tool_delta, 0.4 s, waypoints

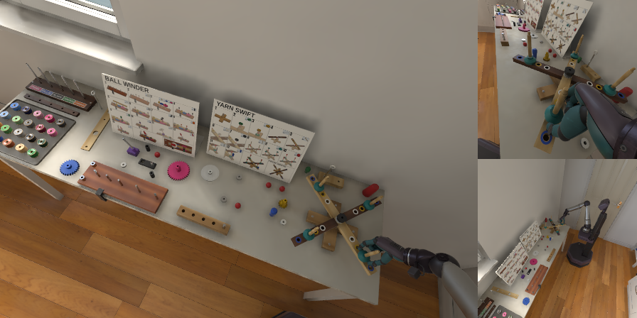R 576 959 168, -35 92 -18, -43 1 90, 26, tips 16 18 124, 15 74 126, 6 44 68, -10 42 60, -21 40 54. Base. Camera 1058, 9 86 50, 100 -10 0

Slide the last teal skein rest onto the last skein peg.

R500500500499500500510t500492500i500509500m500500503r500500502l500500502 B500500500
